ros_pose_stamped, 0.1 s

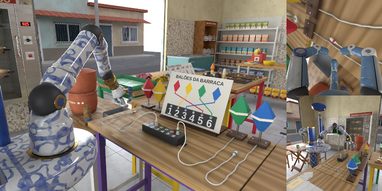R 632 264 874, 55 -7 -83, -82 13 -56, 33, tips 0 -24 132, 21 12 133, -21 12 133. Base. Camera -176 -659 1278, 69 67 -27, 70 -72 1
pose: {position: {x: 0.6320, y: 0.2641, z: 0.8736}, orientation: {x: -0.623, y: 0.725, z: -0.217, w: 0.195}}
gripper: {position: 0.0326}
thumb: {thumb_x: 0.0000, thumb_y: -0.0245, thumb_z: 0.1324}
index: {index_x: 0.0211, index_y: 0.0123, index_z: 0.1330}
middle: {middle_x: -0.0207, middle_y: 0.0120, middle_z: 0.1329}
base: {forward: 0.0000, left: 0.0000, turn_left: 0.000}

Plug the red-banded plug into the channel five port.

pose: {position: {x: 0.6398, y: 0.2618, z: 0.8576}, orientation: {x: -0.639, y: 0.709, z: -0.220, w: 0.202}}
gripper: {position: 0.0332}
thumb: {thumb_x: 0.0000, thumb_y: -0.0244, thumb_z: 0.1324}
index: {index_x: 0.0212, index_y: 0.0124, index_z: 0.1330}
middle: {middle_x: -0.0211, middle_y: 0.0122, middle_z: 0.1332}
